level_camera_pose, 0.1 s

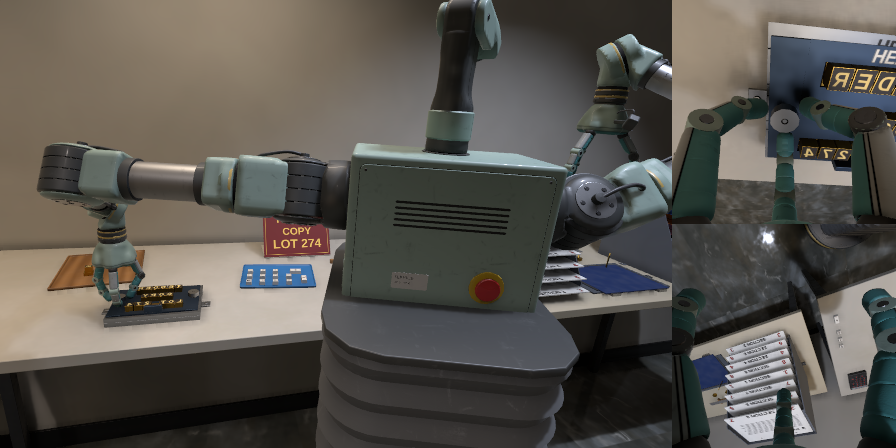R 573 106 847, 0 100 0, -82 0 57, 142, tips 0 -82 147, 71 41 147, -71 41 147. L -509 478 858, 0 100 0, 63 0 77, 34, tips 0 25 146, 20 -14 146, -22 -11 146. Base. Camera 519, 2 29 96, 100 -6 0
R643527462500600500418500557142t500500500i500500500m500500500 L373620464500600500563500577034t500500500i500500500m500500500 B500500500

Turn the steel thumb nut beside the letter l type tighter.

L373618465500600500563500577034i501501501m500500501
